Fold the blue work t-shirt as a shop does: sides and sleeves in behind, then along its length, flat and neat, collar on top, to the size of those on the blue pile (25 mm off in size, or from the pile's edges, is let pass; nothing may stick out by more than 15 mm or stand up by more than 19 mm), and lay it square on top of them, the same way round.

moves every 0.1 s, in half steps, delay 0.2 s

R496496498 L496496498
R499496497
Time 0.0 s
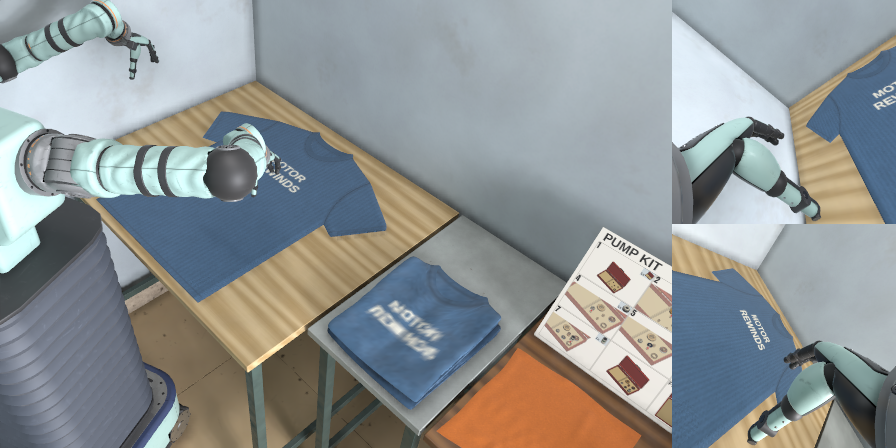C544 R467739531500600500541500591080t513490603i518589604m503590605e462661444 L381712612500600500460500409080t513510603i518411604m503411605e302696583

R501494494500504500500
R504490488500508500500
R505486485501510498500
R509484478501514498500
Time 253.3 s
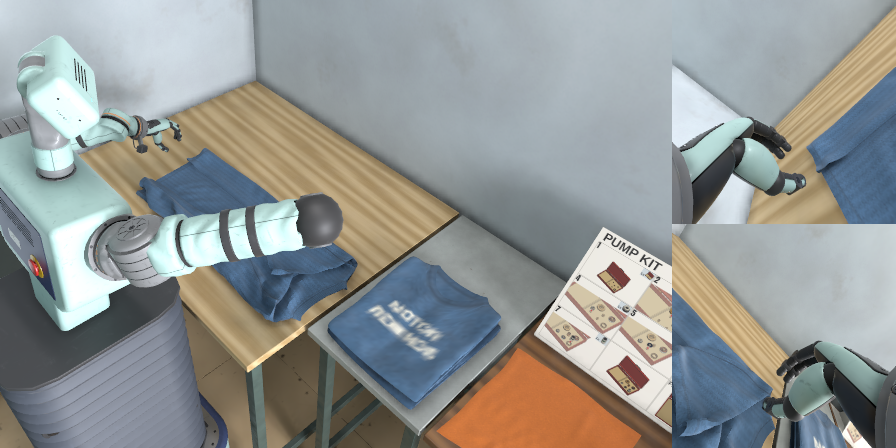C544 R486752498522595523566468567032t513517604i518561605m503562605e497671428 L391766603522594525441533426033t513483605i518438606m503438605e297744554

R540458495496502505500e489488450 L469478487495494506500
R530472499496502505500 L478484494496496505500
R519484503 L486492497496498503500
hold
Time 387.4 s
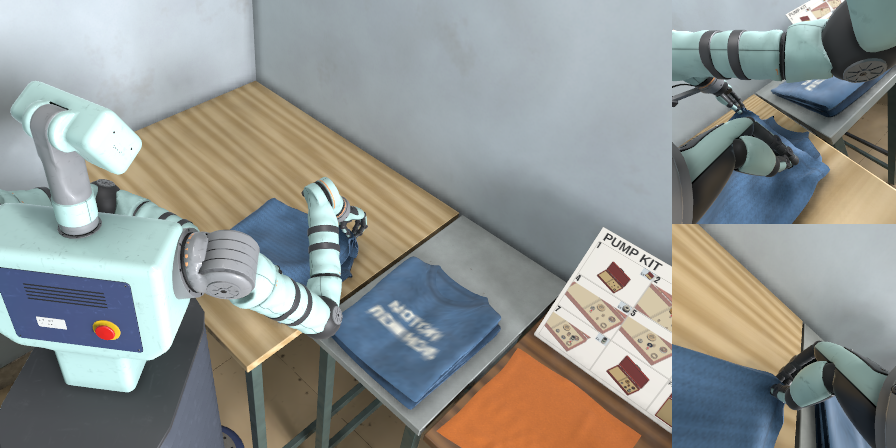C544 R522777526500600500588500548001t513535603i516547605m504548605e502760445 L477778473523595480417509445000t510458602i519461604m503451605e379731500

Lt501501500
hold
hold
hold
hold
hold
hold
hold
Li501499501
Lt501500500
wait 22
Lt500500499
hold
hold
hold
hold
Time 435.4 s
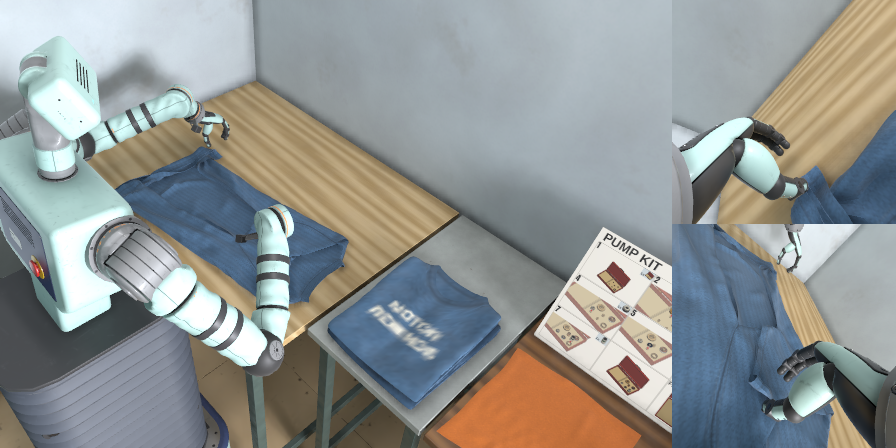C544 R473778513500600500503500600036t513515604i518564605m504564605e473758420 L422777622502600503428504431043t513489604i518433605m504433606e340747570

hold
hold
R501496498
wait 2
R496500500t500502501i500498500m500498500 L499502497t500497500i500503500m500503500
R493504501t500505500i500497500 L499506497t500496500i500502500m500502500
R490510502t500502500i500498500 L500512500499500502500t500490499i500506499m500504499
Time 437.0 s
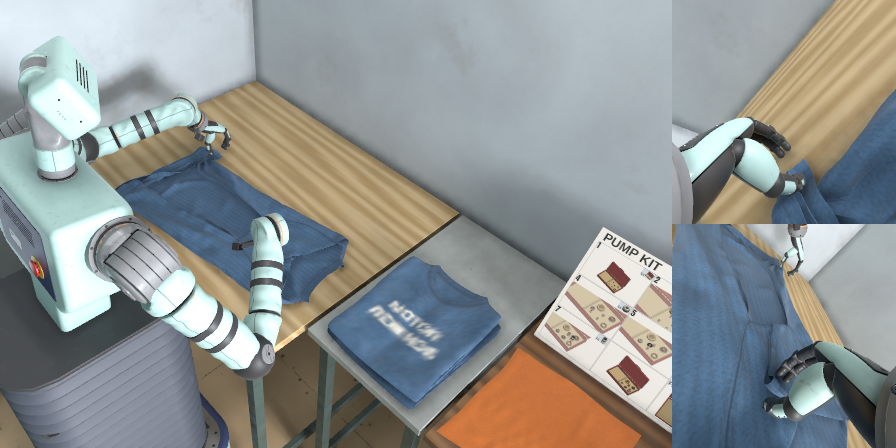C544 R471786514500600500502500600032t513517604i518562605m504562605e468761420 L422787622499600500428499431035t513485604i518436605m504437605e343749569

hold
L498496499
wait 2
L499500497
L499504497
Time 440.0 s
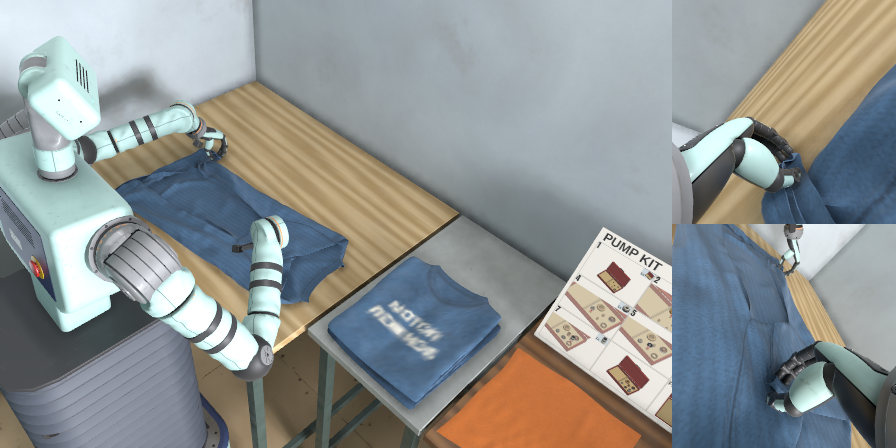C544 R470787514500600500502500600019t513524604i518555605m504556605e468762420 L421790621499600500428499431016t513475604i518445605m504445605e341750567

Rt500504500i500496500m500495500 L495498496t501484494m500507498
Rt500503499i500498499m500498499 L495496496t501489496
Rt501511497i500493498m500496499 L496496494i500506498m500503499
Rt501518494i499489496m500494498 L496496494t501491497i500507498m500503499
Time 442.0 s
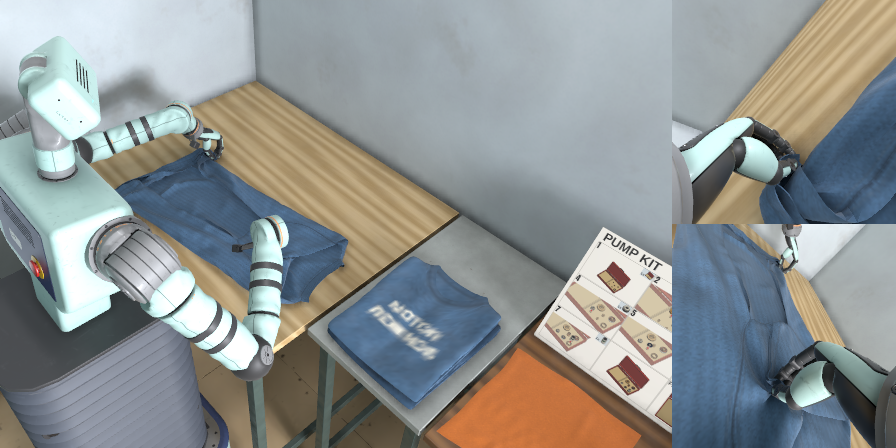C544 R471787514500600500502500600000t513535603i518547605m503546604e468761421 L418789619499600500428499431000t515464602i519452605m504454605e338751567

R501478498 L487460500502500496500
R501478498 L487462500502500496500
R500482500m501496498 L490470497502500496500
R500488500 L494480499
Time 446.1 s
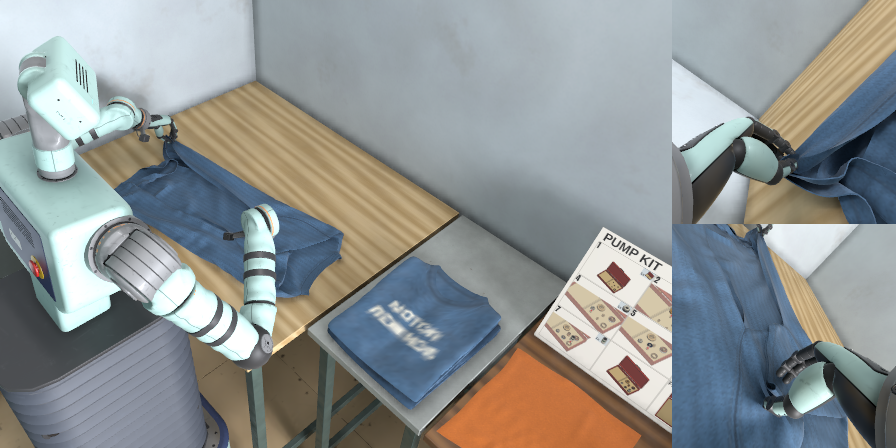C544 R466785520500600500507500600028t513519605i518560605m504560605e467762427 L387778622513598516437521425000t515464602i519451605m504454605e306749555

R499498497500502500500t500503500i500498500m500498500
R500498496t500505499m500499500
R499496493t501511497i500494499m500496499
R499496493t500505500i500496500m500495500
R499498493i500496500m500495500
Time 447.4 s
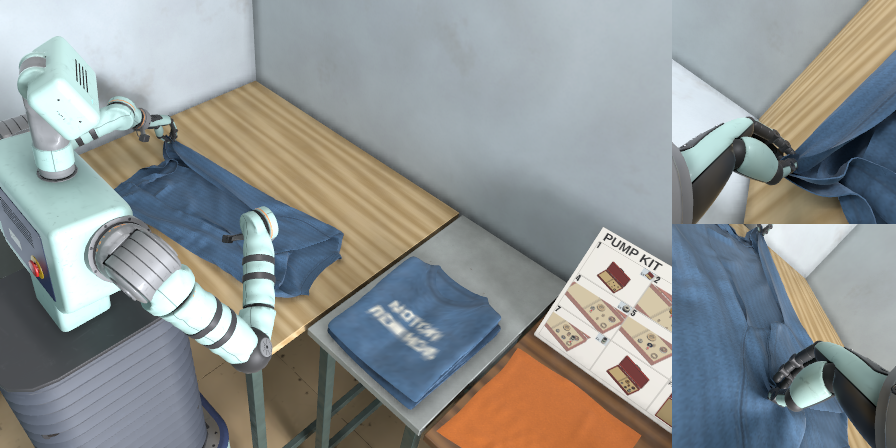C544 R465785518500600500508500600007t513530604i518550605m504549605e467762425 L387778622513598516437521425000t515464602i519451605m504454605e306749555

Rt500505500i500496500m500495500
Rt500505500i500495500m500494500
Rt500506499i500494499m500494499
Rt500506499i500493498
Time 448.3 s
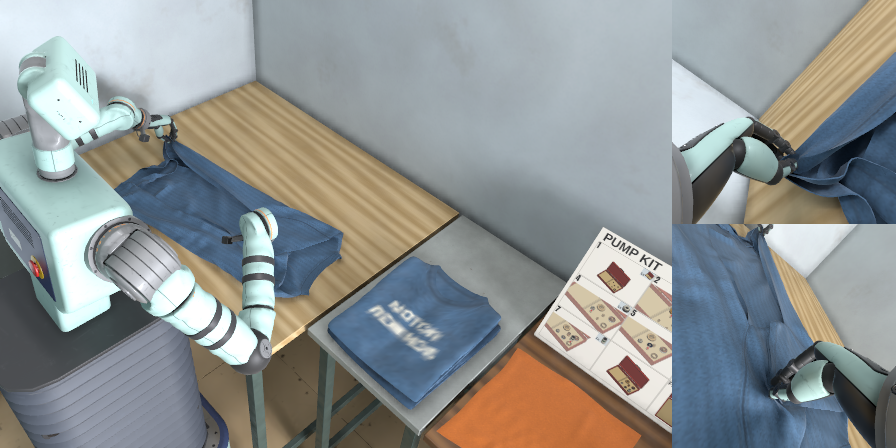C544 R465785518500600500508500600000t512532606i518544606m504542607e467762424 L387778622513598516437521425000t515464602i519451605m504454605e306749555

R499492497t503526489
R499488497t503525490m501490495
R501484498
R502480496t503525490
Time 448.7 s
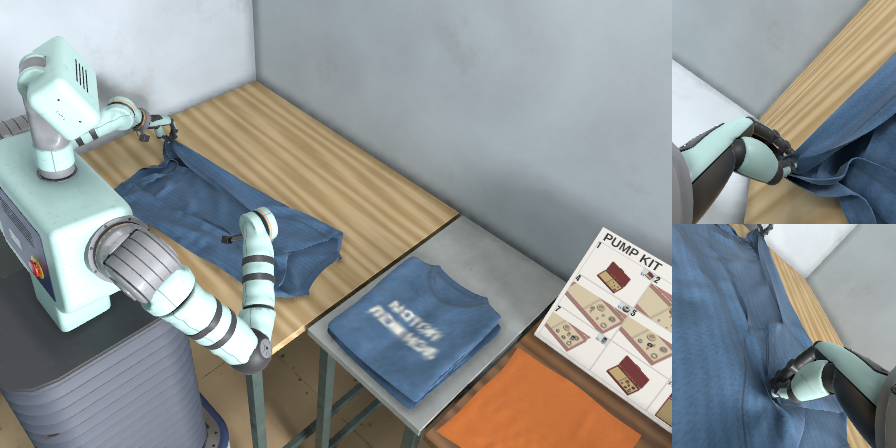C544 R465784518500600500508500600000t512535605i519542605m503541606e467762425 L387778622513598516437521425000t515464602i519451605m504454605e306749555

R499478497501498498500e502498505
R499478497
R501482498
R501488498i496485493
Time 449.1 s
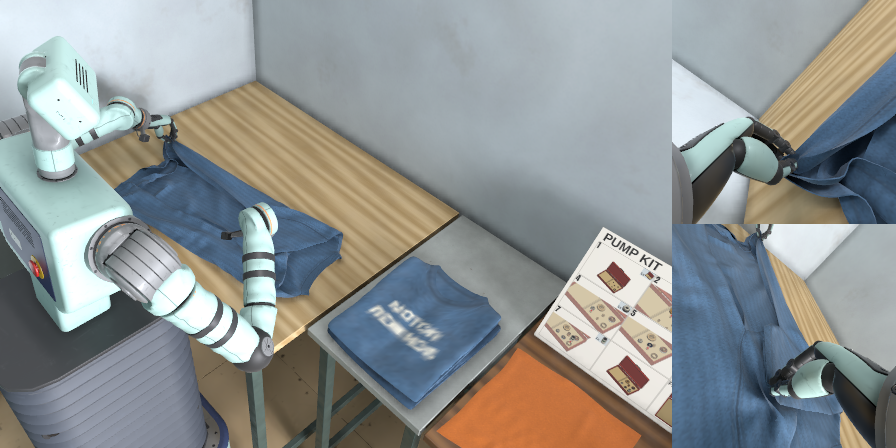C544 R465780517501600500507500600000t513536606i520542606m506542607e468761426 L387778622513598516437521425000t515464602i519451605m504454605e306749555

R499494497
hold
hold
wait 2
L500496500
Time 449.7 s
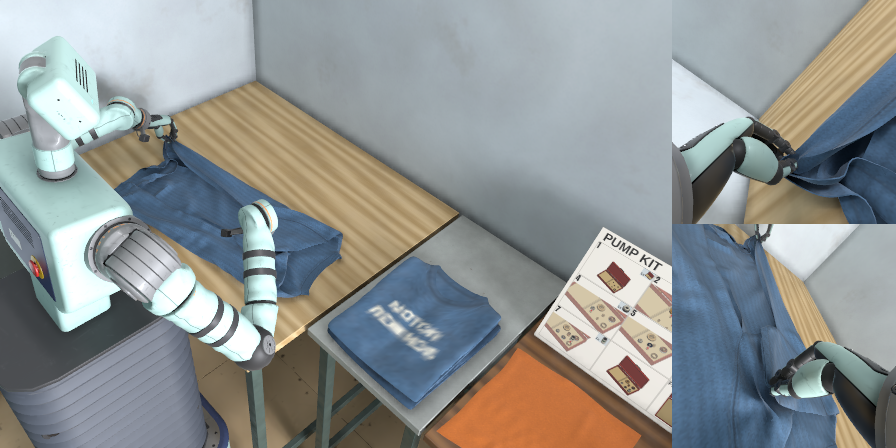C544 R466779517501600500507500600000t513536606i519542606m506542607e469761426 L387778622513598516437521425000t515464602i519451605m504454605e306749555

L503496504
L505496507
L508494511500498500500
L513492515
L515492519500498500500
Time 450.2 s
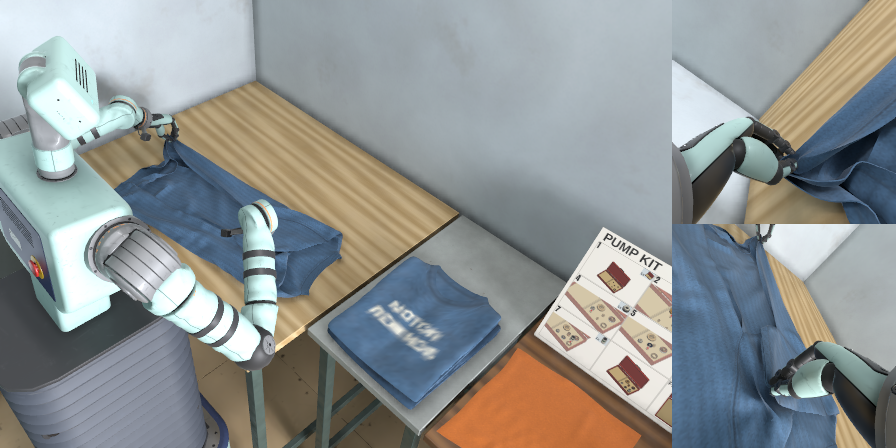C544 R465779517501600500507500600000t513536606i519542606m506542607e469761426 L388778624513598516437521425000t515464602i519451605m504454605e308749557

L516494521
L517494524500496500500
L519494525
L521496526500498500500
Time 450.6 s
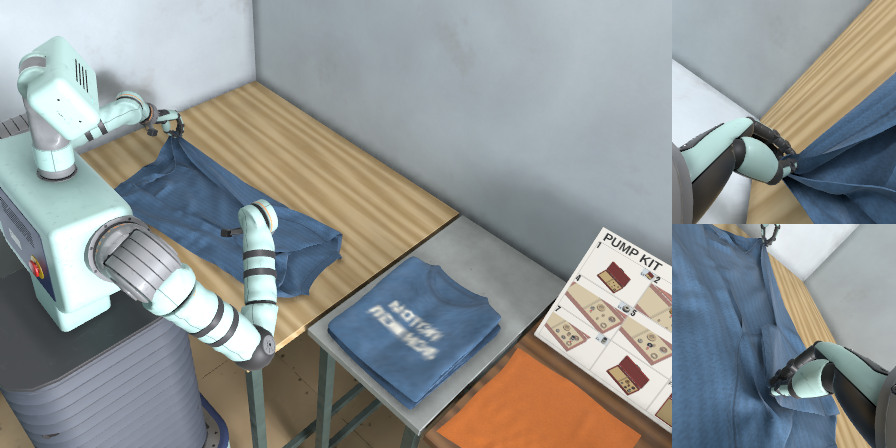C544 R466779518501600500507500600000t513536606i519542606m506542607e469761426 L391777628513598516438521424000t515464602i519451605m504454605e311749560

L523498527500496500500
L523498527
L522502524503498499500
L521504521503498499500
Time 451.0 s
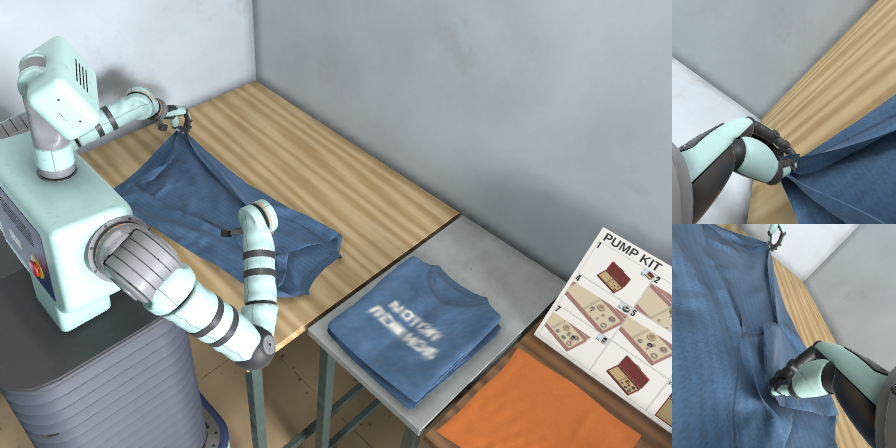C544 R466779518501600500507500600000t513536606i519542606m506542607e469761426 L397778635512598516440520422000t515464602i519451605m504454605e320748565

L517504520500498500500
L516504517500498500500
L514504513
L511504510502498501500
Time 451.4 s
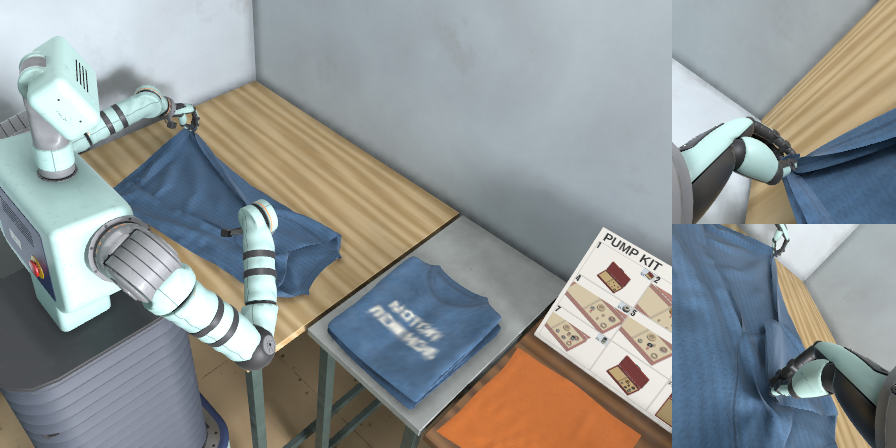C544 R466779518501600500507500600000t513536606i519542606m506542607e469761426 L401780640512598516442520421000t515464602i519451605m504454605e327748567

L508500506
L503498504
hold
hold
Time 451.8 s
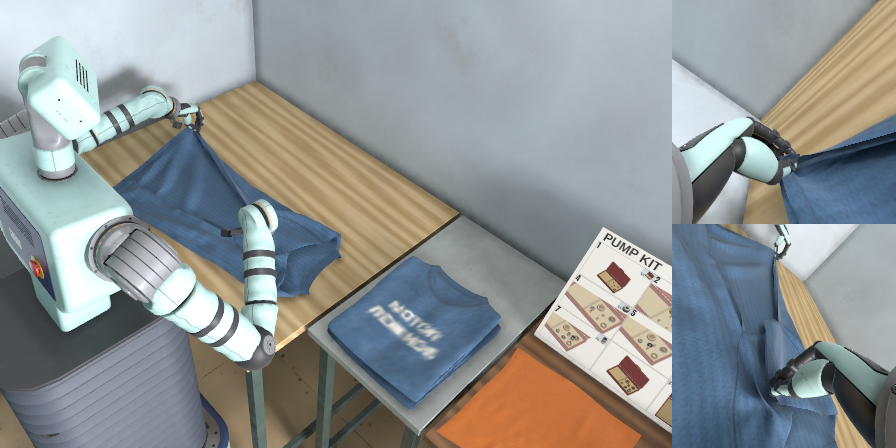C544 R466779518501600500507500600000t513536606i519542606m506542607e469761426 L403781643512598517442520421000t515464602i519451605m504454605e329748568

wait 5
R499496497
L497492496
R497496496 L494488495
R498496495500502500500 L492486494
R498496495 L488484492498500499500
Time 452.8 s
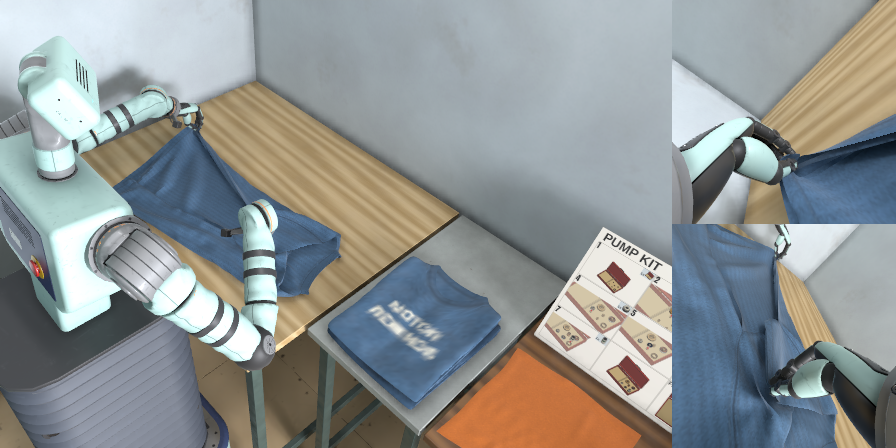C544 R465779517501600500507500600000t513536606i519542606m506542607e469761426 L402780642512598517442520421000t515464602i519451605m504454605e329748568

R496494494 L487480489
R495494493 L486478488499500502500
R495494491500502500500 L482478487
R495494491 L479478483497500501500
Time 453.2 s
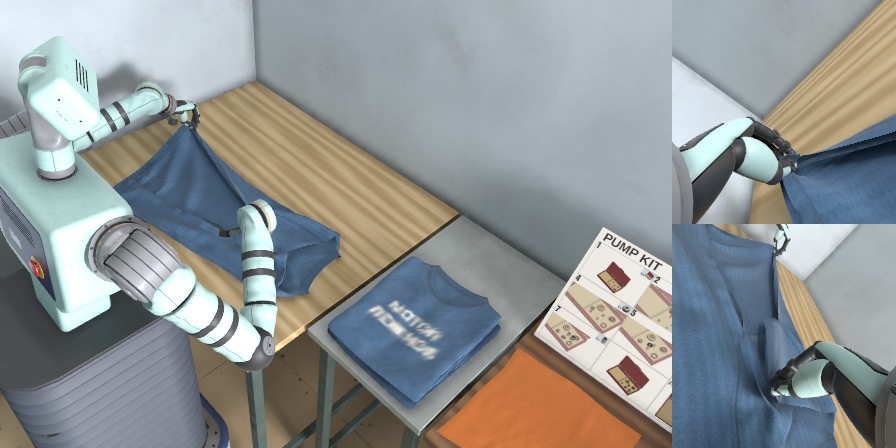C544 R465778517501600500508500600000t513536606i519542606m506542607e469761425 L400776641512598516442520421000t515464602i519451605m504454605e325747567

R495496491 L478478480
R495496491501502503500 L477484478497500501500
R495496491 L476488477
R495496491500502500500 L473488473497500501500
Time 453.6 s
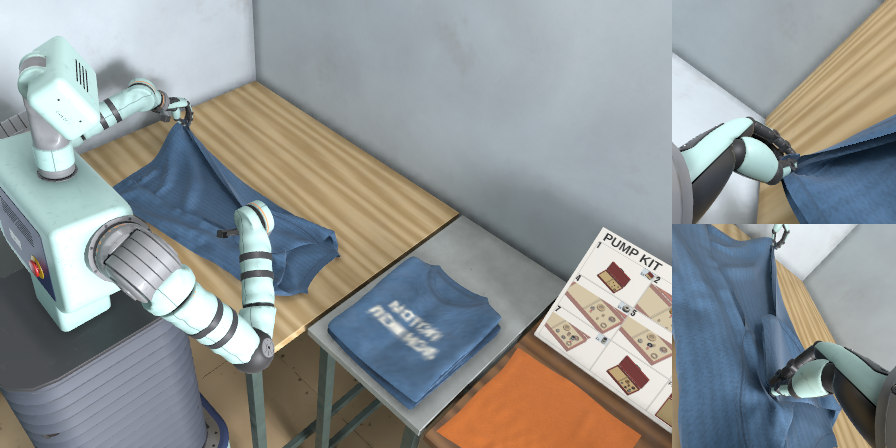C544 R464778515500600500509500600000t513536606i519542606m506542607e468761424 L396773637511598515442518420000t515464602i519451605m504454605e321746567

R495496491 L473490469496500503500e474504485
R495498491500502500500 L473492464
R495500491500504500500 L473494464496500503500
R495500491500504500500 L473496464496500503500
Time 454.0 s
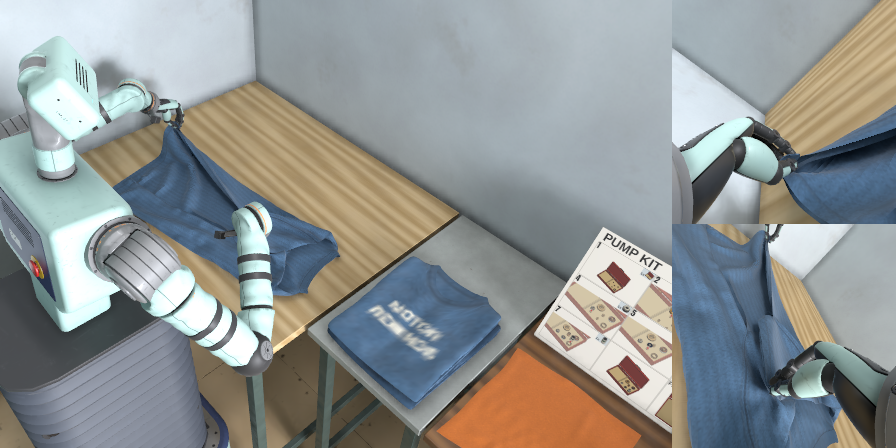C544 R463778514500600500511500599000t513536606i519542606m506542607e468762423 L389771630510599513442516420000t515464603i519451605m504454605e313746563

R495500491 L475500465496500503500
R495502491500502500500 L477508466496500505500
R495504491500504500500 L477512466493500505500
R497504492 L477516469494500504500
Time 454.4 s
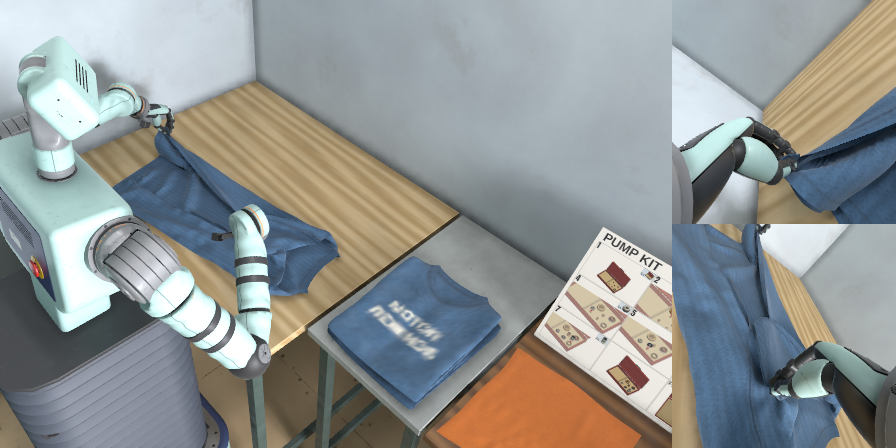C544 R462778512500600500513500599000t513536606i519542606m506542607e466763421 L383772623507599510442513420000t515464603i519451605m504454605e306746559

R497504492500502500500 L480518472494500504500
R497504492500502500500 L484516474494500504500
R496504494500502500500 L485516477496500505500
R498506495500502500500 L487516480496500505500
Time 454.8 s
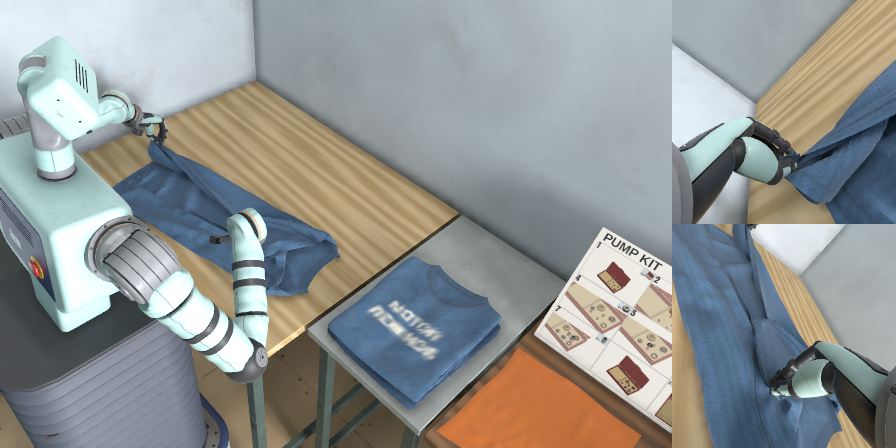C544 R461780511500600500515500599000t513536606i519542606m506542607e465764420 L379777616505600505442507419000t515464603i519452605m504454605e302746555

R498506495500502500500 L488516483496500505500
R498504495500502500500 L490514484496500503500
R498502495500502500500 L491512487496500503500
R500502496 L492510489
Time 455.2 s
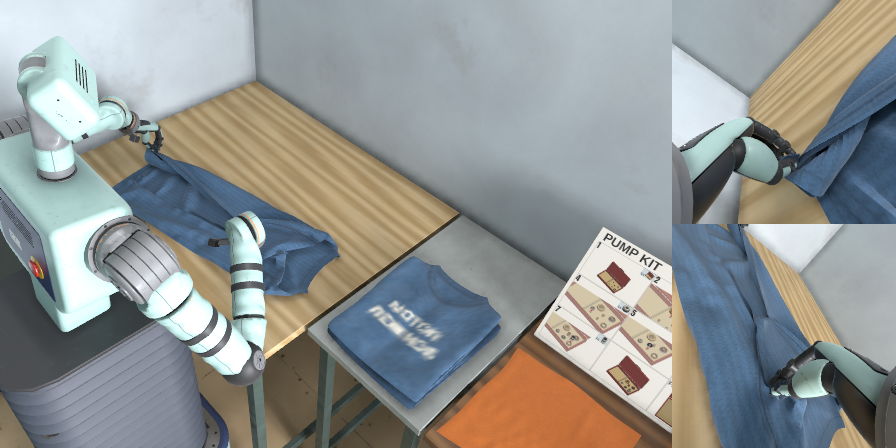C544 R461782510500600500517500599000t513536606i519542606m506542607e464764419 L376781613502600502442503419000t515464603i519452605m504454605e300747553

R500502496 L495508491497500501500
R500500496500502500500 L496504494
R499498497 L497500496
hold
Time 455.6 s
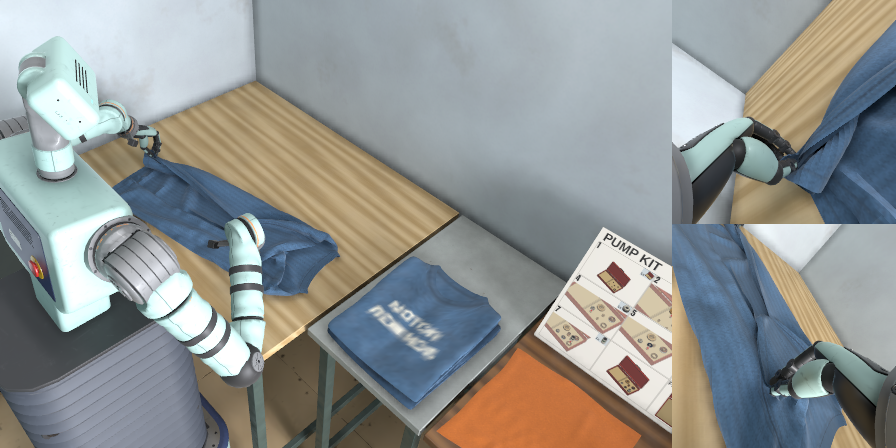C544 R461782509500600500517500599000t513536606i519542606m506542607e464764418 L375784611501600500442501419000t515464603i519452605m504454605e299747552

R499498497
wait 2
L501494498
L502492501503502499500
L505488504504502497500
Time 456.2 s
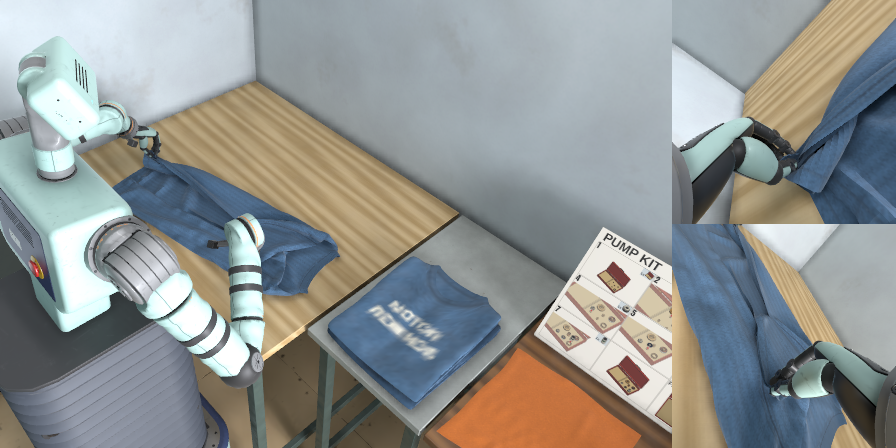C544 R461783509500600500518500598000t513536606i519542606m506542607e463765418 L375784611501600500442501419000t515464603i519452605m504454605e299747552

L505484507506500496500
L509480509509500495500
R500498500 L514478513510500494500
L514476516511500492500
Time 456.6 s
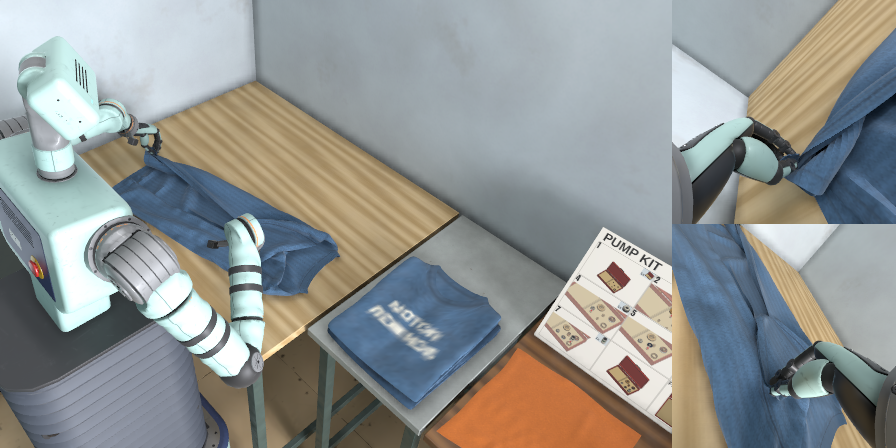C544 R461783509500600500518500598000t513536606i519542606m506542607e463765418 L376781613503600504441505419000t515464603i519452605m504454605e299747552

R501496498 L516476517512500490500
R501496498 L519482520513500491500
R501498498501498498500 L520488523516500490500
R500498500 L522492524517500488500
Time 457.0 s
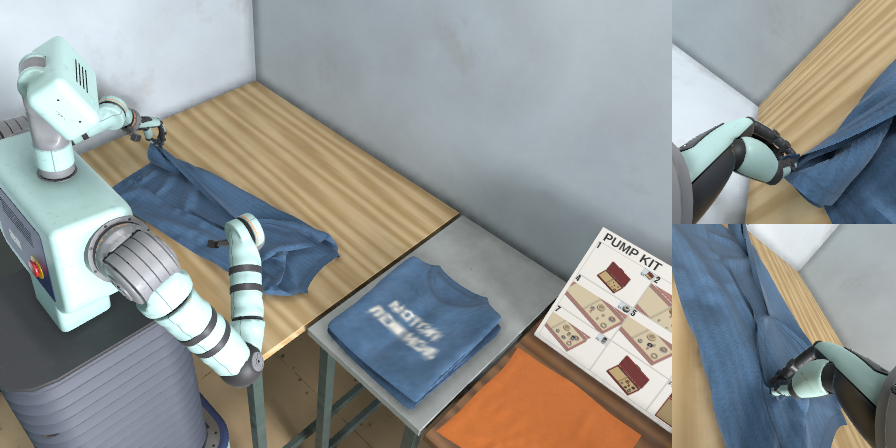C544 R461782510500600500518500598000t513536606i519542606m506542607e463765418 L380777617509599512442515420000t515464603i519451605m504454605e301748552

L522496524517500488500
R501496498 L523496527517500488500
R501496498 L523498527517500488500
R500498500 L523498525517500488500
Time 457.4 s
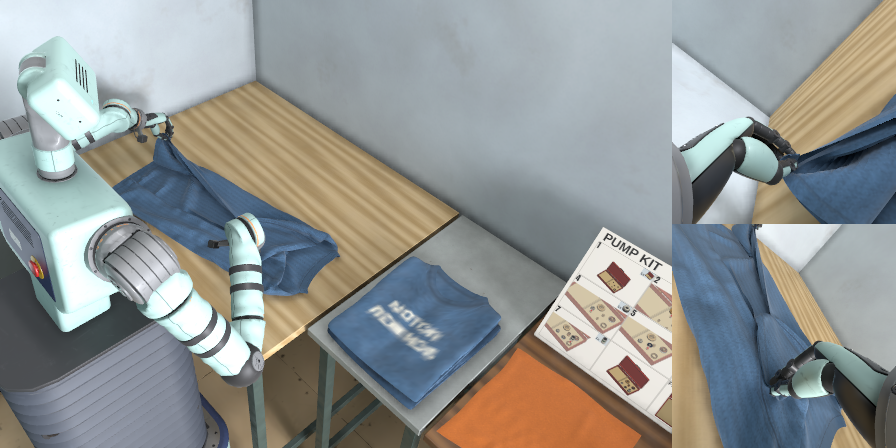C544 R461782510500600500517500599000t513536606i519542606m506542607e464764418 L386776625518595525444531423000t515464603i519451605m504454605e306753552

R500498500 L523498525517500488500
R501496498500498500500 L524498523515500487500
R501496498 L523502522515500487500
R500498500 L521506521516500490500
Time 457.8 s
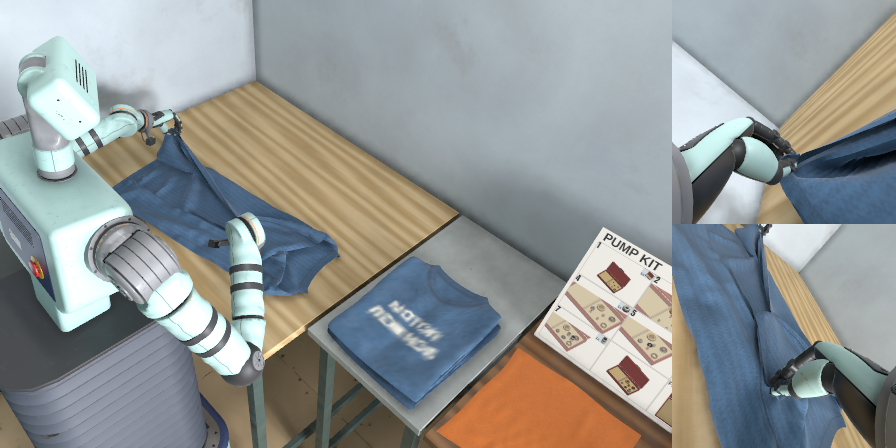C544 R461782510500600500516500599000t513536606i519542606m506542607e464764419 L391776631527589536447545428000t515464603i519451605m504454605e312756551

R500498500 L520510519513500491500
L519510516511500492500
R501496498 L516510512511500492500
L511510510510500494500m500505498
